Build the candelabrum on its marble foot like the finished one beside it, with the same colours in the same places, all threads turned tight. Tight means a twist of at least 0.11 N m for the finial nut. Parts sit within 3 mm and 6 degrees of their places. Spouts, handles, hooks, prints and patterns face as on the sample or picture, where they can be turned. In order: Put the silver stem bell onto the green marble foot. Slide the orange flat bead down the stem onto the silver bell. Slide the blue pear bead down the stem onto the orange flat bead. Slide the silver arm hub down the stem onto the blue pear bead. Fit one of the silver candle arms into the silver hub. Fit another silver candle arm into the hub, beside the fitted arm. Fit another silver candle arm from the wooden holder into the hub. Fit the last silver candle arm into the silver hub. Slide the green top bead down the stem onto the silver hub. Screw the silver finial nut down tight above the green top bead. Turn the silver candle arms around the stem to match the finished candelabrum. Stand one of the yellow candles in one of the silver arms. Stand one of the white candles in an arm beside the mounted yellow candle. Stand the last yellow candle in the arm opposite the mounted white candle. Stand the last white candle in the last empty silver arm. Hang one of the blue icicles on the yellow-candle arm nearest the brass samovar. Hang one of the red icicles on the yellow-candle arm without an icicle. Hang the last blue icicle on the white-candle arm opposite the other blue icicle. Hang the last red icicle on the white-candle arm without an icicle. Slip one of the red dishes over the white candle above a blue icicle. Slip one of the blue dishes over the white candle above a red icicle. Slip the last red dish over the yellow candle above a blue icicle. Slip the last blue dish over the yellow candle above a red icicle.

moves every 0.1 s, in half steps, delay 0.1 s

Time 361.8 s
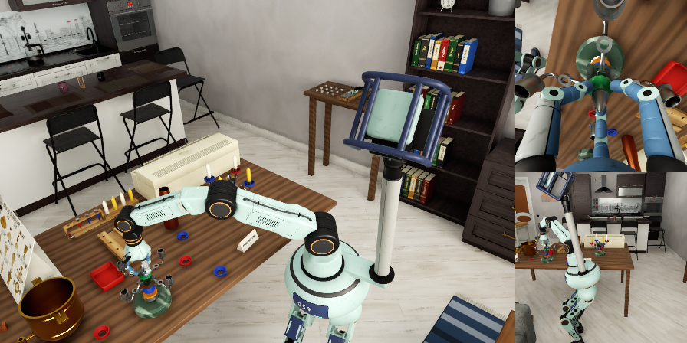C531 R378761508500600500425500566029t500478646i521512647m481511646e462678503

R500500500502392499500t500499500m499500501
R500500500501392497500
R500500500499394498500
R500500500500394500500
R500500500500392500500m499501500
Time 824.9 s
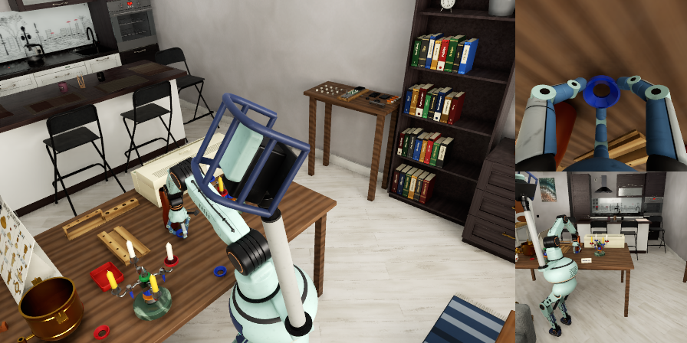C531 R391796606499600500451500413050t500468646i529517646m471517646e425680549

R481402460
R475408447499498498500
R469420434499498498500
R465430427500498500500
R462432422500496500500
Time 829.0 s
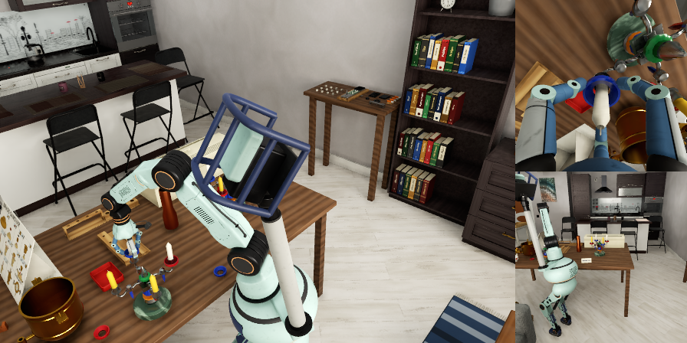C531 R362754528502600498458499409050t500468646i529517646m471517646e428646499

R499514498
R500514500
R500518500
R500524500
R499526498
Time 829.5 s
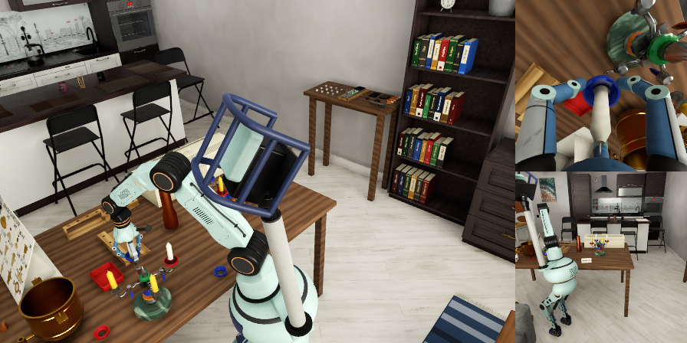C531 R362758528502600497458498409050t500468646i529517646m471517646e426647499

R502522499
R502512499i483492494
hold
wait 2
Rt500506498i491496498m508495498
Rt500499500i500499500m501500500
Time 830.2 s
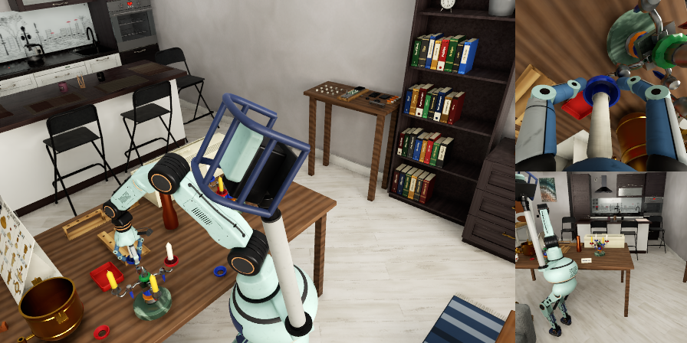C531 R362762528503600497458498409050t500468646i529517646m471517646e424649500

Rt500498500i502501500m498501500
Rt500496500i503502500m497502500
hold
hold
Rt500498500
Ri501500500
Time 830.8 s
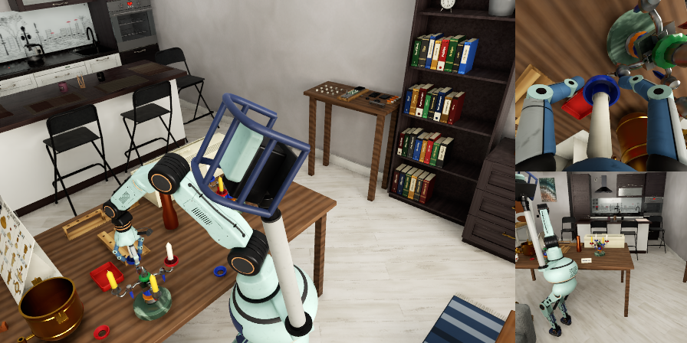C531 R362762528503600497458498409059t500462646i532519646m467519647e424649500

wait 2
R500478500
R500454500
R500424500
R500406500t500497500i503501500m498502500
R500394500500504500500
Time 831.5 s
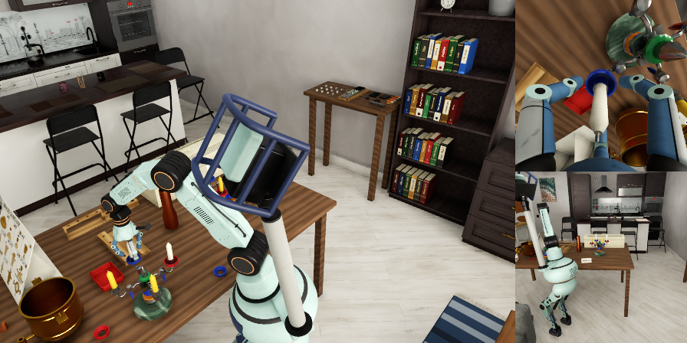C531 R362752528502600497458498409060t500462646i533519646m467519647e428645498

R500394500500508500500m498501500
R500394500500512500500i501501500
R496394498500514500500
R482400490500514500500
R464410481500514500500
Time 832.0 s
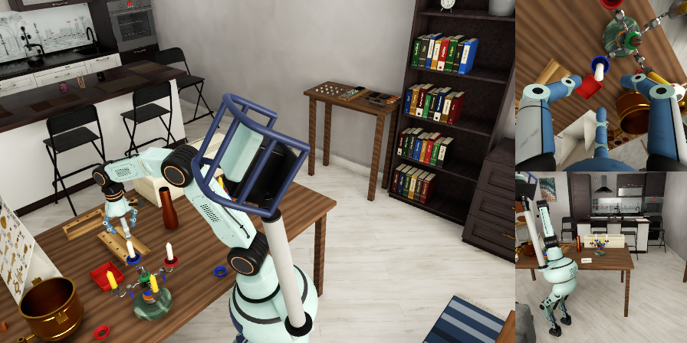C531 R362723528501600497451498413065t500459646i535520646m465520647e437639495

R439438468500516500500
R418470458500516500500
R408498450500514500500
R406516446500514500500
R413530442500516500500
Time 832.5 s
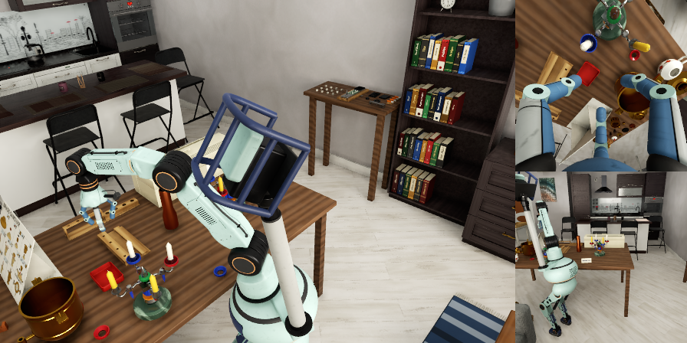C531 R345709518501600498439499421065t500459646i535520646m465520647e427646495

R421540439499516503500
R434550435499514503500
R450560430499514503500
R470570427501514502500
R490576428501514502500
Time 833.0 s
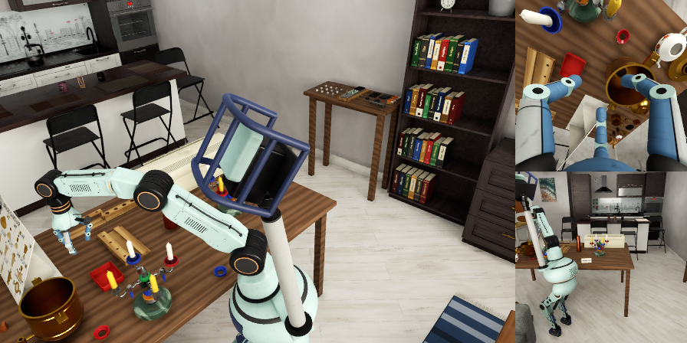C531 R326721501501600498428500430065t500459646i535520646m465520647e411660491

R513578435498514501500
R528582439498516501500
R535580444501516502500
R539582449500514500500
R537588455500514500500
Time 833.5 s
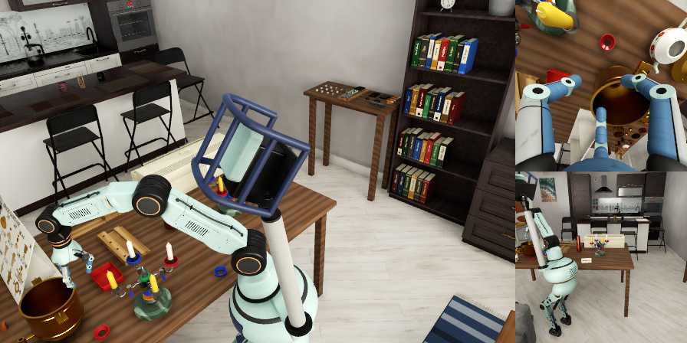C531 R330742484500600499419500441065t500459646i535520646m465520647e413658483

R531594463500514500500
R525600472500514500500
R517602482500514500500
R510604489500516500500
R504604495500516500500
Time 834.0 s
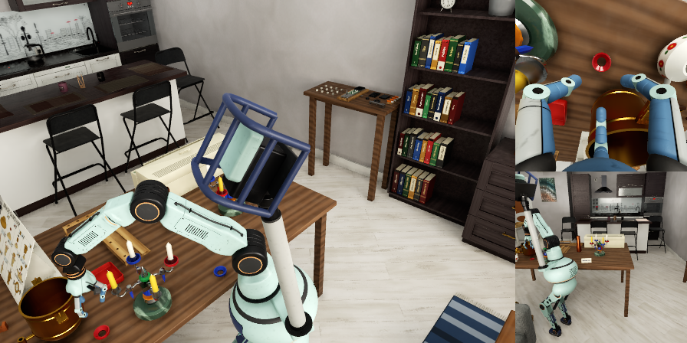C531 R338768475500600500412500453065t500459646i535520646m465520647e411660479

R502602499500514500500
R500592500501512502500
R500568500499510503500
R500544500498506501500
R501522502
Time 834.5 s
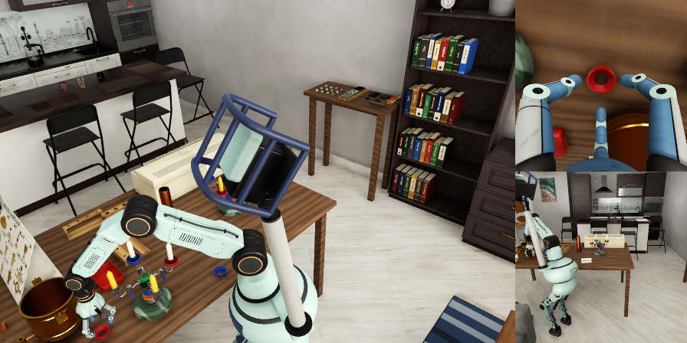C531 R338793474500600500407500464065t500459646i535520646m465520647e402672478

hold
hold
hold
R500516500
R498530501
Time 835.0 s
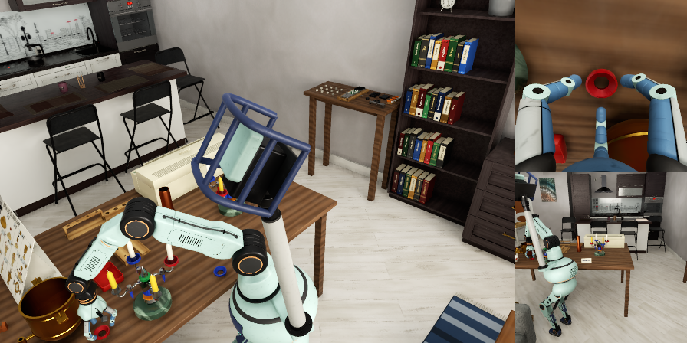C531 R338796474500600500406500465065t500459646i535520646m465520647e401674478

R498532501
R500524500
R502514499
hold
hold
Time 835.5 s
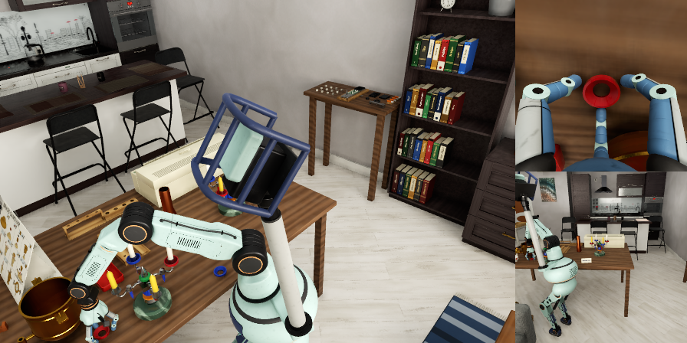C531 R338803474500600500406500465065t500459646i535520646m465520647e399678478

Rt500505500i496498500m504498500
hold
Rt500505500i496498500m504498500
Rt500505500i496498500m504497500
Rt500505500i496498500m504497500
Rt500505500i496498500m504497500
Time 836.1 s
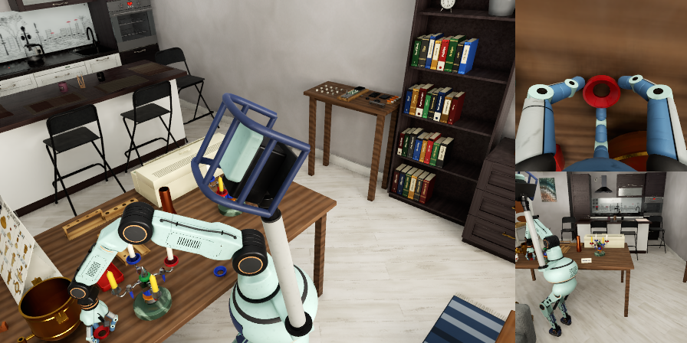C531 R338802474500600500406500465055t500465646i531518646m469518647e399678478

Rt500502499i498499499m503499499
Rt500506498i491495497m509495497
Rt500511496i485491494m515491494
Rt500513496i483490494m517490494
hold
hold
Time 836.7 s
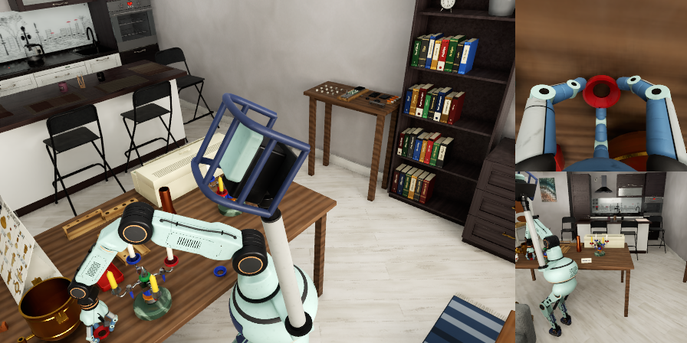C531 R338802474500600500406500465050t500468646i529517646m472516646e399678478

R500478500
R500452500
R498422501
R500402500
R500392500
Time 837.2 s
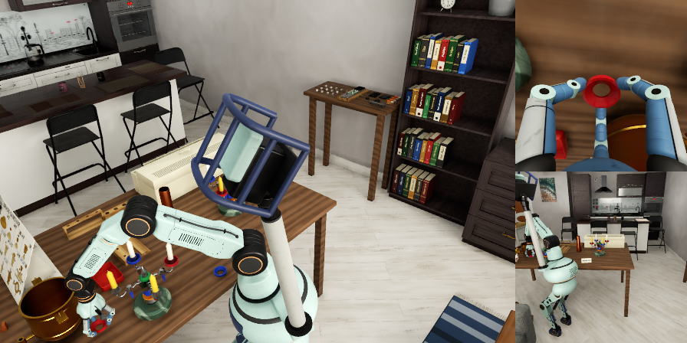C531 R338790474500600500406500465050t500468646i529517646m472516646e402672478

R500392500
R500392500
R500392500
R500392500
R500394500
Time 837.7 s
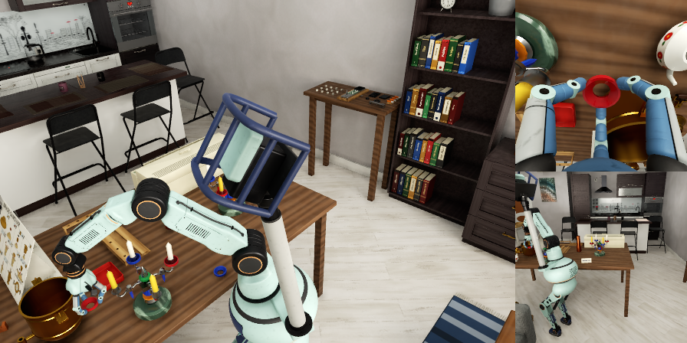C531 R338760474500600499406500465050t500468646i529517646m472516646e413658479

R502392503
R506394510
R519406526500502500500
R534422545
R549454561
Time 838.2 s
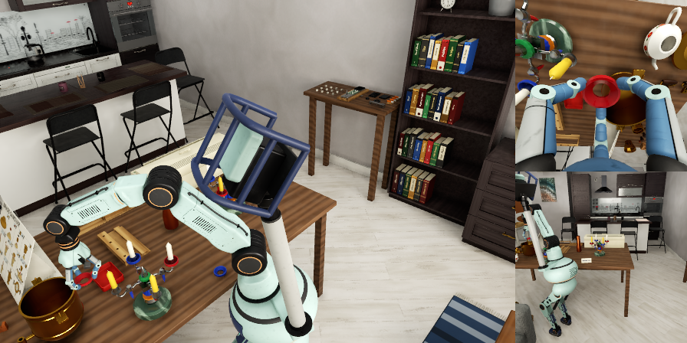C531 R341733478500600499406499466050t500468646i529517646m472516646e423648480

R553488568
R543506556
R527510538
R513508516
hold
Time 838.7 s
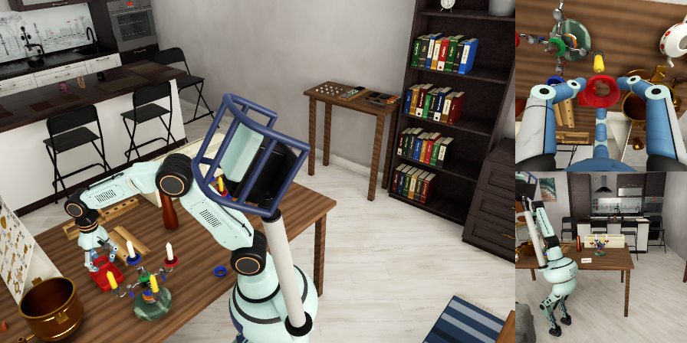C531 R352731492500600499406499466050t500468646i529517646m472516646e433641485

R500500500
hold
R502502499502500499500
R511508488503500498500
R520518480506500494500
R521526481
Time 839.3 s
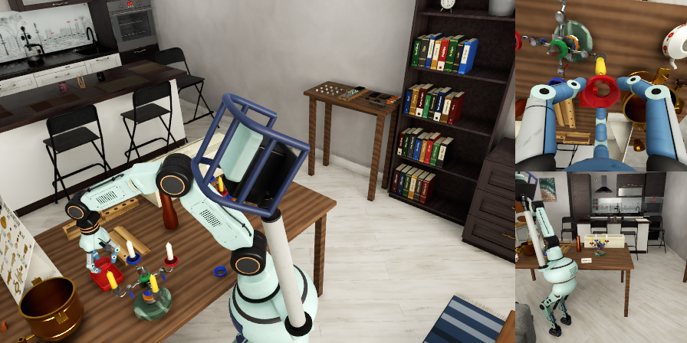C531 R353732491501600501406501466050t500468646i529517646m472516646e434641484

R514534489502500496500
R507538496
R503546498
R502556499
R503566501
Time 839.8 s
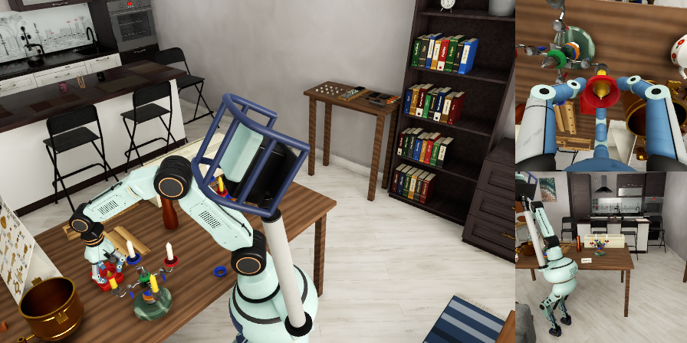C531 R356745489504600503406504466050t500468646i529517646m472516646e431643483

R501556502
R501540502
R500520500
R502506499
hold
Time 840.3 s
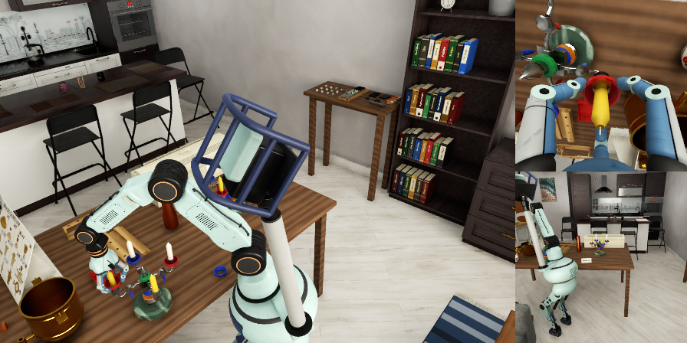C531 R356754489504600503406504466050t500468646i529517646m472516646e427645483

Rt500513496i485491495m515490494
hold
R498506501
R499510503
R499512503
R500514500
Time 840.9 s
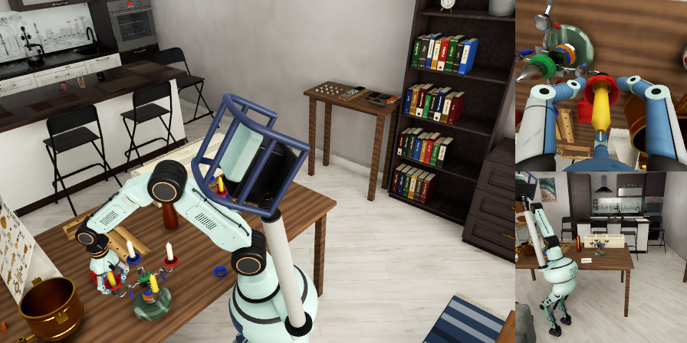C531 R356755489503600503406504466050t500468646i529517646m471516646e427646483

R500520500
R500526500
R501524502
R503520501
R502512499
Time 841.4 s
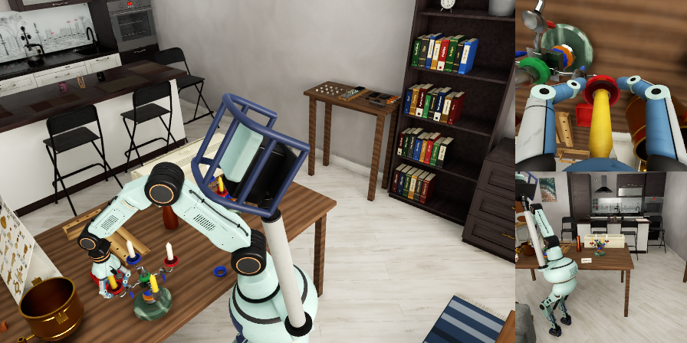C531 R357761489504600503406504466050t500468646i529517646m471516646e424647483

hold
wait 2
Rt500507498i492496498m508495498
Rt500501500i499500500m501500500
Rt500498500i502501500m498501500
Rt500496500i503502500m497502500
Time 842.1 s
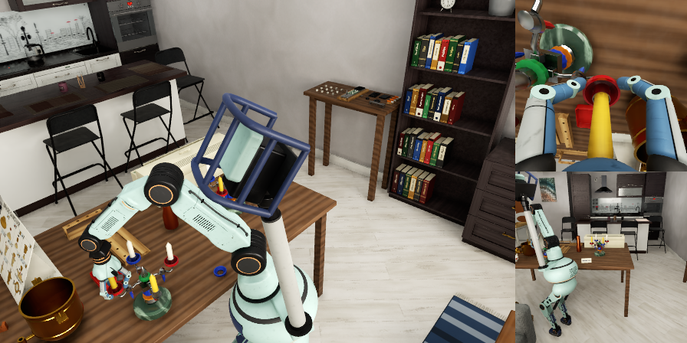C531 R357762489503600503406504466052t500467646i530517646m470517647e424648483

hold
Ri502501500
Rt500498500m499501500
Rm499501500
Rm499501500
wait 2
R500482500
R500462500
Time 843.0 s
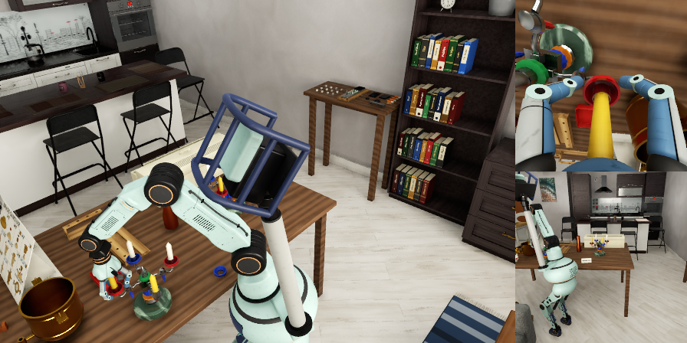C531 R357762489503600503406504466060t500462646i533519646m467519647e424648483

R500438500
R498420501t500497500i503502500m497501500
R501408502498500501500
R501408502m498501500
R500414500497502502500
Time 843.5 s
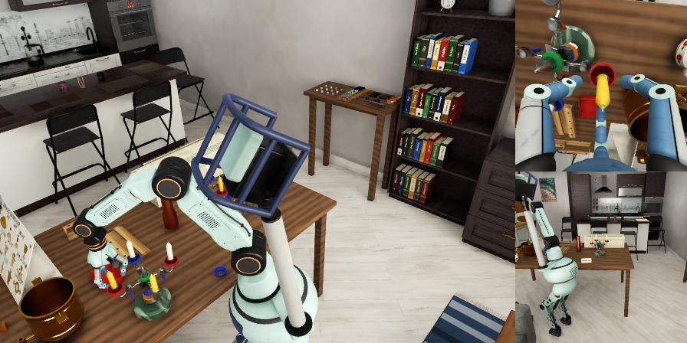C531 R357744489503600502406503466064t500460646i535520646m465520647e432642483

R498424501498504504500
R500446500498504504500
R500466500
R500482500
hold
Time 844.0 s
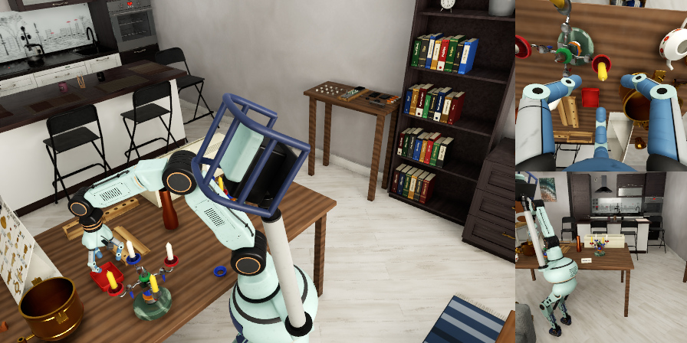C531 R357727489500600500405500468065t500459646i535521646m465520647e439638483

hold
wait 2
B499500499
B493501495
B482503486
B468506476
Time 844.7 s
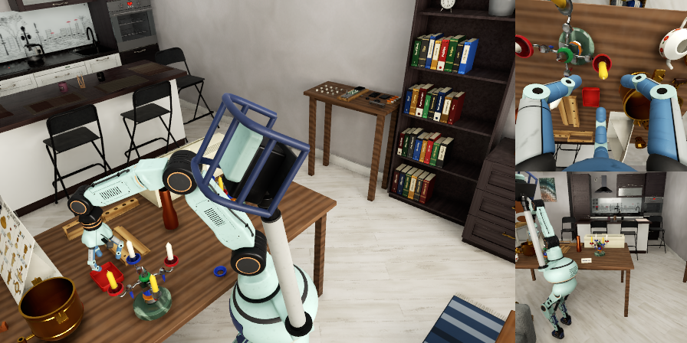C531 R357726490500600500405500468065t500459646i536521646m465520647e440638484

B456508467
B447510460
B441511454
B439512452
B438512452
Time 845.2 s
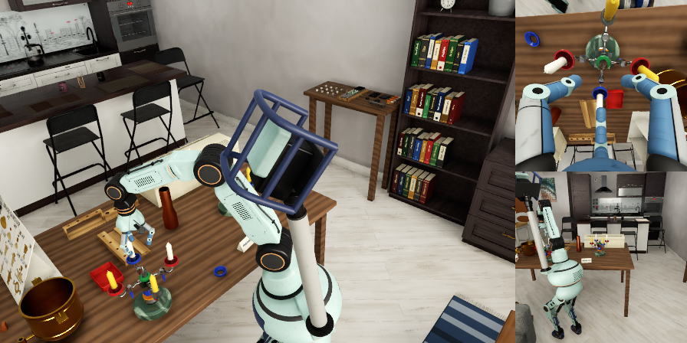C531 R383726509500600500402500481065t500459646i536521646m465520647e464638492

B442512455
B448511459
B456509465
B466506473
B479503483
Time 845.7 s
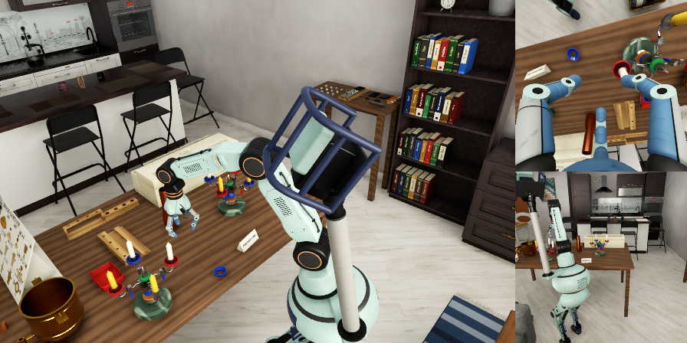C531 R420726528500600500400500497065t500459646i536521646m465520647e496638498

B492501493
hold
hold
hold
hold
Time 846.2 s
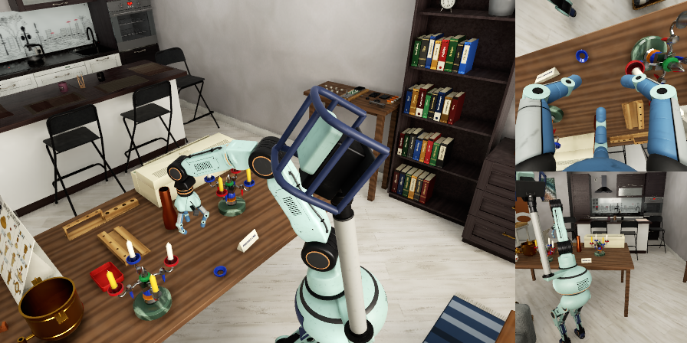C531 R426726531500600500400500500065t500459646i536521646m465520647e502638499

hold
hold
R505518504500504500500
R513540509500508500500
R520566516500512500500
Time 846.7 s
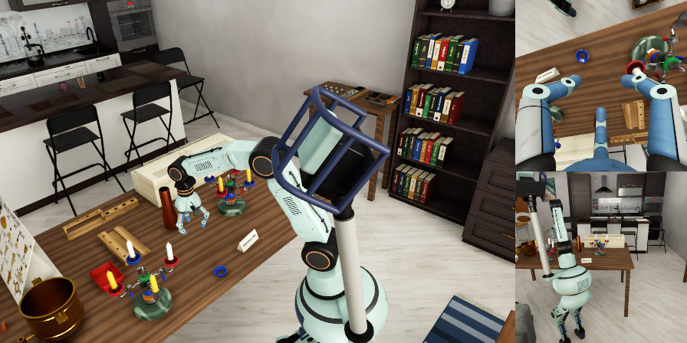C531 R426727531500600500400500501066t500459646i536521646m465520647e502638499

R526584522500514500500
R528596522500516500500
R528596522500516500500
R528596522500518500500
R528596522501518502500
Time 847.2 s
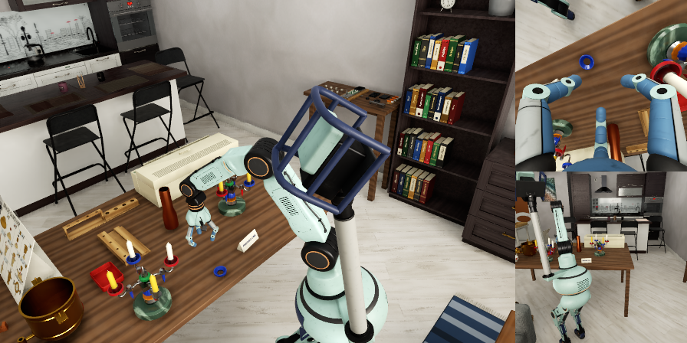C531 R433750537501600500401501514066t500459646i536521646m465520647e498641503

R528594522501516502500
R528594522500516500500
R527596520500518500500
R525596517500518500500
R519592514501516502500
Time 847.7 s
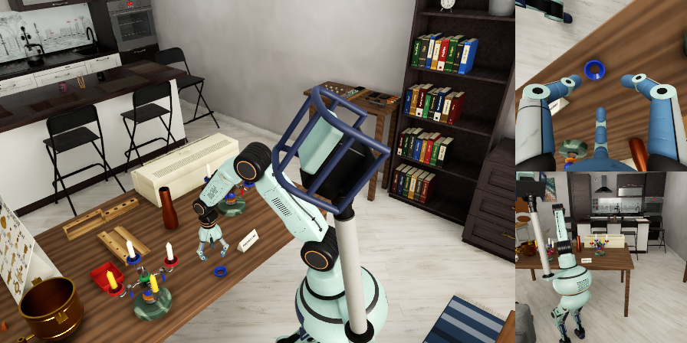C531 R441776543500600500405501531066t500459646i536521646m465520647e489649511

R513584509501514502500
R506562506500510500500
R501542502500506500500
R500520500
hold
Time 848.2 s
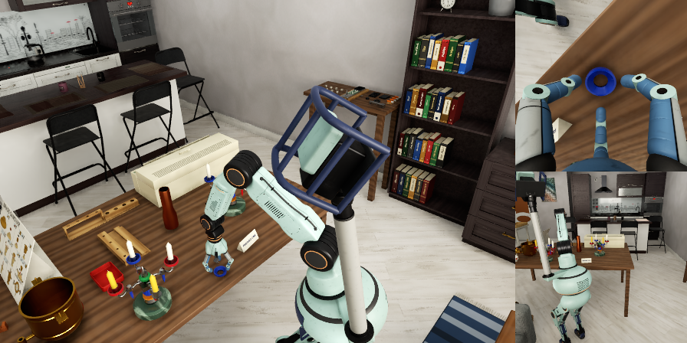C531 R443795545500600500409500541066t500459646i536521646m465520647e480659518

hold
hold
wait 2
R500500500500502500500
R497500499
R497500499500500500500
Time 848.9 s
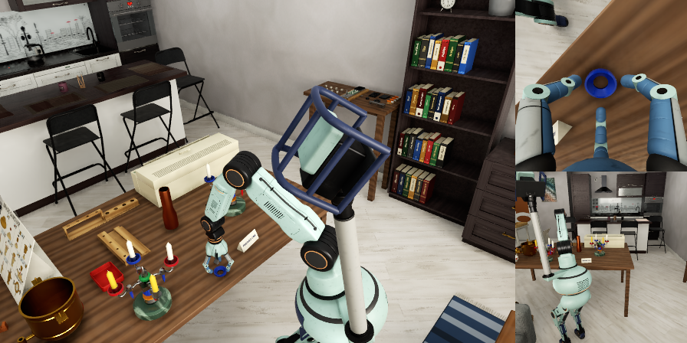C531 R443796545500600500409500542066t500459646i536521646m465520647e479660518

hold
hold
R504516500
R507530500
R504532500
R500526500
